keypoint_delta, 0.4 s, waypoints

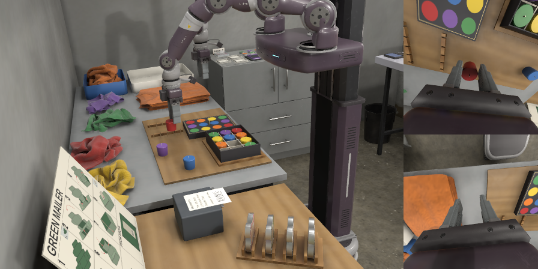R -31 477 1767, 0 100 -1, 36 -1 -93, 42. L -144 525 1365, -1 100 0, 34 1 -94, 38. Base. Camera 634, -3 40 91, 100 8 0

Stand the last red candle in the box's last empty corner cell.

R500500499501499501501499501 L605491406517500519488501478 B500500500
